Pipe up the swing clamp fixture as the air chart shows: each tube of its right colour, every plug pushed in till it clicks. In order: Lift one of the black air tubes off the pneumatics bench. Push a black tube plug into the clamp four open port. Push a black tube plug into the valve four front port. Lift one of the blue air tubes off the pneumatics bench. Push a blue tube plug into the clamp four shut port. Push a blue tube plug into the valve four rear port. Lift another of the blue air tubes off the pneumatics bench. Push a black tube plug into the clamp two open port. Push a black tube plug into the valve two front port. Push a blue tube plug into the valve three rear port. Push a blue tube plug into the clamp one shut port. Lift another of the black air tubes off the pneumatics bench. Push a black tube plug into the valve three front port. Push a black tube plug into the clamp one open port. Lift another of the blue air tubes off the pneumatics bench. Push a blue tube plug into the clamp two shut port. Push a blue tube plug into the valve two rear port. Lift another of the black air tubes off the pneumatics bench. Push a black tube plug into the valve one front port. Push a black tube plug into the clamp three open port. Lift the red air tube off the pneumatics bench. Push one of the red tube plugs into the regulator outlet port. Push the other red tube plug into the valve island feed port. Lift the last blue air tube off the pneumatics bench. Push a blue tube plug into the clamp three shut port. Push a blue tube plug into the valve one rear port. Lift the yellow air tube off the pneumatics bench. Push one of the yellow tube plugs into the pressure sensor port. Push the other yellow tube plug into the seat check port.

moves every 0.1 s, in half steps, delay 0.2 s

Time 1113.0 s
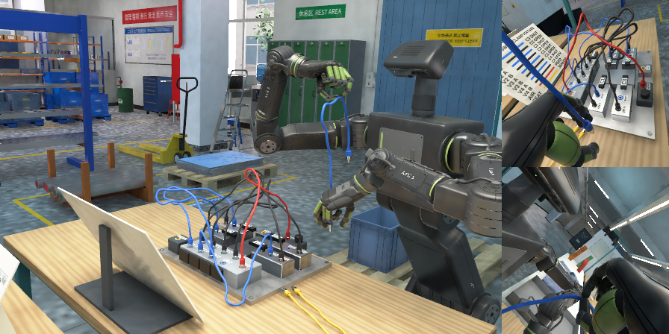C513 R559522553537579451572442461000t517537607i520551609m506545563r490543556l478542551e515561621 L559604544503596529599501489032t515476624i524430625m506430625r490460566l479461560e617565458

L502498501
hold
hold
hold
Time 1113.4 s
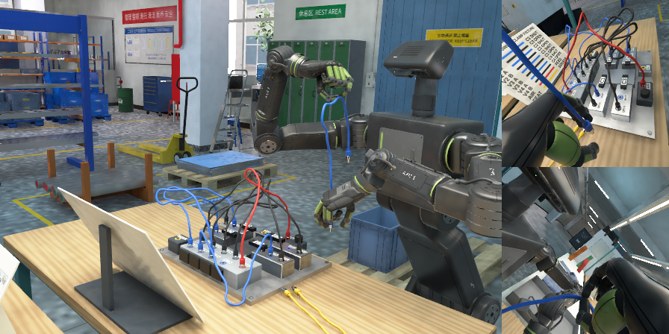C513 R559522553537579451572442461000t517537607i520551609m506545563r490543556l478542551e515561621 L559604544503596529599501489032t515476624i524430625m506430625r490460566l479461560e617565458

hold
L502494501
L504488501
L504488501
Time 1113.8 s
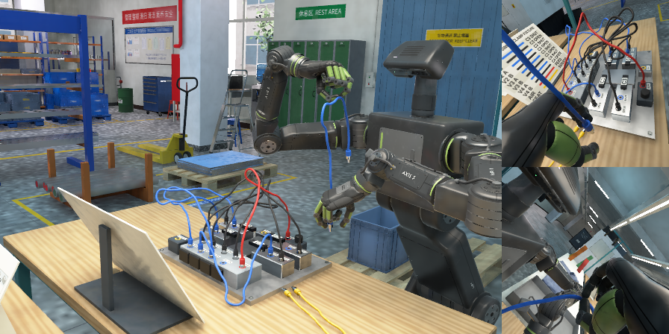C513 R559522553537579451572442461000t517537607i520551609m506545563r490543556l478542551e515561621 L559604544503596529599501489032t515476624i524430625m506430625r490460566l479461560e617565458

L502490501t500496500i500505500m500505500
L499494502
L497496501t500496500i500506500m500505500
L497498501t500496500i500506500m500505500
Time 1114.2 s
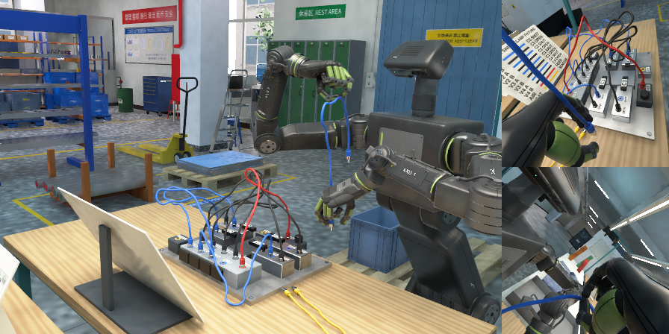C513 R559522553537579451572442461000t517537607i520551609m506545563r490543556l478542551e515561621 L559602544503596529599501489024t515473624i524434625m506434625r490460566l479461560e617564458

L497498501i500506500m500505500
Lt500497500i500506500m500505500e497492501
L499500502t500497500i499505500m500505500
L497498501t500496500m500504500
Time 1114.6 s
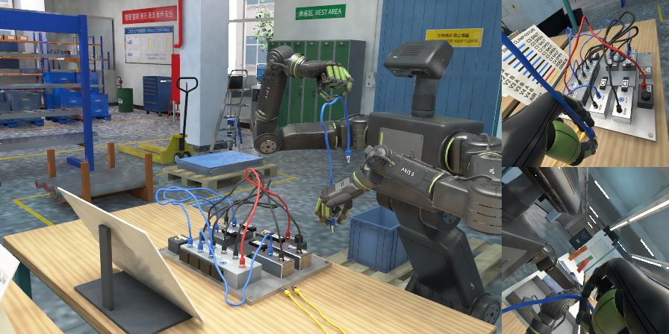C513 R559522553537579451572442461000t517537607i520551609m506545563r490543556l478542551e515561621 L558602544503596529599500489014t515470624i524442626m506440625r490460566l479461560e616563458

L497498501t500496500m500503500
Lt500498499i500502499m500501499
Lt500492498i499506498m500504498r500500498l500500498
Lt501486495i499508497m499507497r500500497
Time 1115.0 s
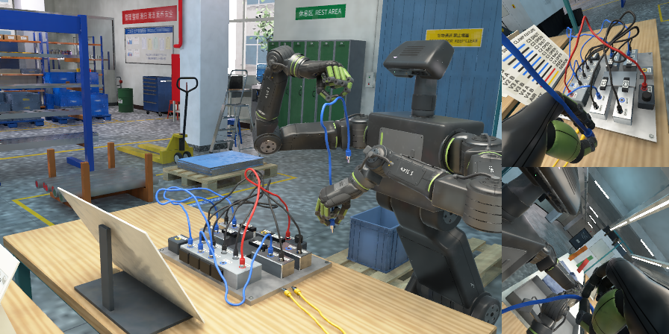C513 R559522553537579451572442461000t517537607i520551609m506545563r490543556l478542551e515561621 L558602544503596529599500489010t515468624i524444625m506443625r491460566l479461560e616563459

Lt501484495i498508497m499507497l500500497
Lt502484495i498508497m500508497r500500497
Lt501487496m500506497r500500497l501500498
Lt501490497i499506498m500505498l501500498
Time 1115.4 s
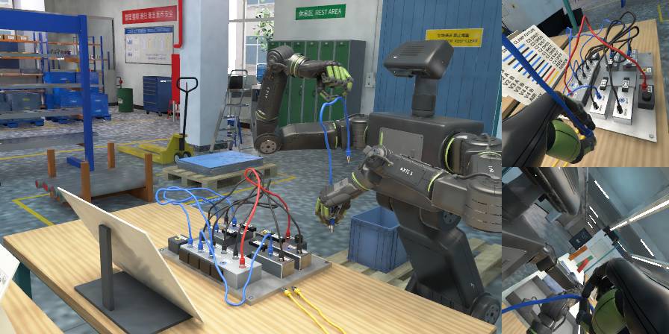C513 R559522553537579451572442461000t517537607i520551609m506545563r490543556l478542551e515561621 L558602544503596529599500489006t515466624i523445625m506444625r491460563l479460557e616563459

Lr499500497l500500498
R503498503 L502498505l500500498
R502498518 L501498520r500500497l500500498
R499496536 L499496536499500502500
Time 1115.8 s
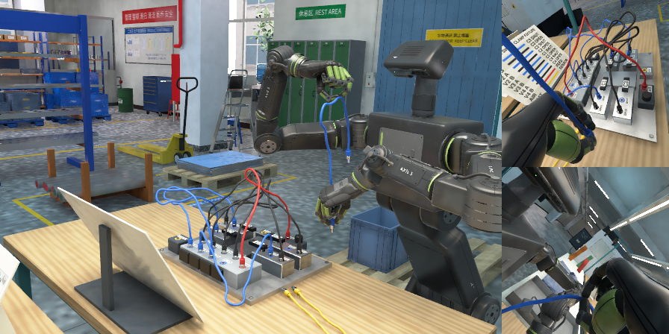C513 R559522553537579451572442461000t517537607i520551609m506545563r490543556l478542551e515561622 L558602544503596529599500489007t515466624i524445625m506444625r490460560l479460554e615563459

R496496548 L496496548r500499498l500499498
R494496554 L497496552499500504500
R496498554 L496496554499498504500
R497498552 L497496552499498504500r500499499l500499499
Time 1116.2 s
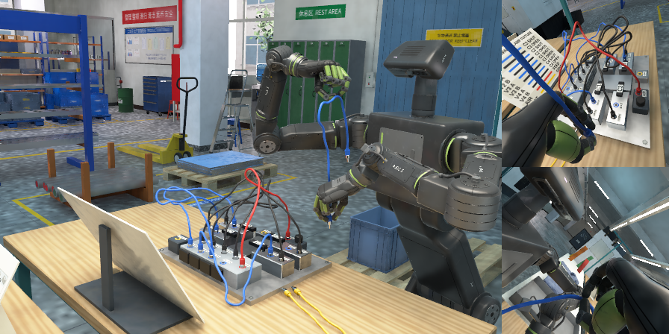C513 R558522562537579450572442461000t517537607i520551609m506545563r490543556l478542551e515563628 L557602553501596529599502490007t515466624i524445625m506444625r490460557l479459552e606564464

R496498550 L495498552499500504500
R496496550 L495498552500500506500e451498539
R492498548e504504538 L491500550r499498499e453500544
R486504548 L486502546499498504500e456506547
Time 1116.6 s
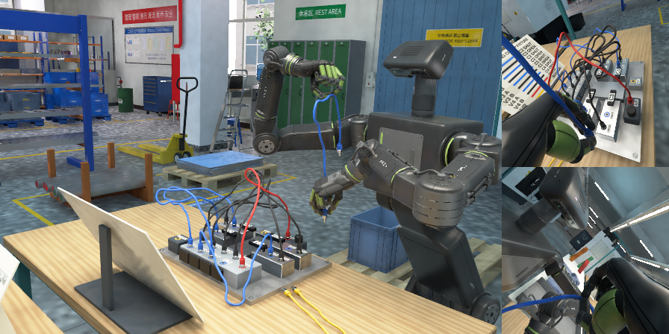C513 R557522573537579450572442462000t517537607i520551609m506545563r490543556l478542551e515564635 L555602565498596528599505490007t515466624i524445625m506444625r490459556l478459551e594565473

R477506543 L479506543499498504500e462508543
R472510539 L472510539499500504500e468506537
R469512535 L469512535500500504500
R470512533 L470512533500500506500
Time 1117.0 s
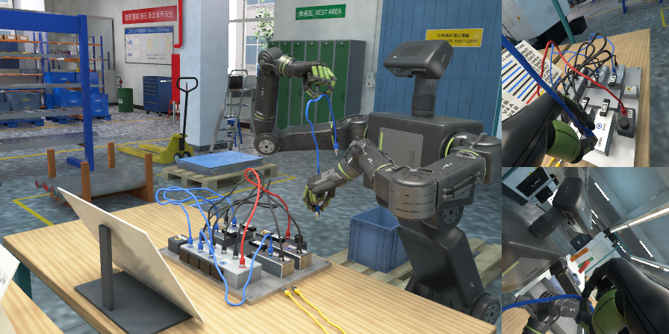C513 R551524584537579450572442462000t517537607i520551609m506545563r490543556l478542551e517567643 L549604575495596527599508491007t515466624i524445625m506444625r490457556l478458551e585566482

R471516530 L471518532500498506500
R471524525 L470524527
R475534514 L475532516499500504500
R479540505 L481540504498500506500
